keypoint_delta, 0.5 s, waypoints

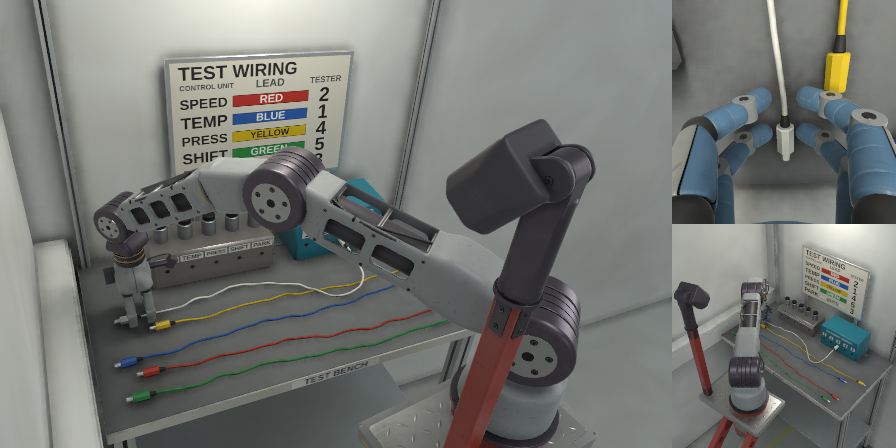R -329 888 913, 4 100 2, 43 0 -90, 20, tips 18 -18 147, 18 19 147, -18 19 147, -18 -19 147. Base. Camera 905, 6 56 83, 99 -10 0

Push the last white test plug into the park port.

R500503500503500493497500506t500505500i500495500m500497500r500502500 B500500500
